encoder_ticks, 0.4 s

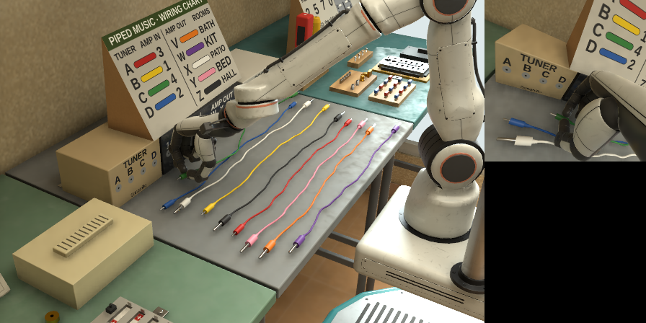R joints -30 6 123 -72 29 95, 595 233 29, 15 15 -98, 96 -27 11, 0, tips 25 51 154, 26 77 157, 9 62 98, -14 58 87, -30 57 79. Torso joints 317. Base. Camera -146 1181 800, 45 -73 -52, -85 -53 0
1708,2115,3451,1232,2376,3132,0,25,51,154,26,77,157,9,62,98,-14,58,87,-30,57,79,317,0,0,2048

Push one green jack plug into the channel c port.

1586,2146,3333,1277,2759,3165,0,25,58,151,28,70,153,9,62,97,-15,59,85,-30,57,77,317,0,0,2048
